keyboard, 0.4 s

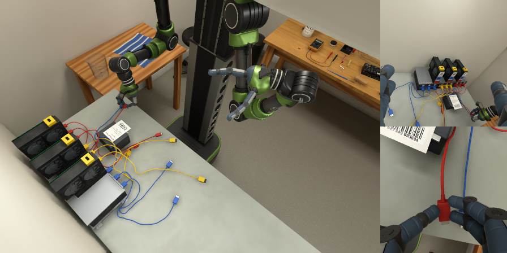R -273 979 774, -29 94 -17, -93 -23 29, 10, tips 0 -13 143, 12 14 145, -12 14 146. L 135 508 461, -91 29 -29, -38 -34 86, 126, tips 0 75 145, 12 -74 147, -12 -74 147. Base. Camera 1934, 6 83 55, 100 -7 0

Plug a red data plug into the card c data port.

R> a19 r41 s37 k3 q29 j20 x10 thumb 0 0 2
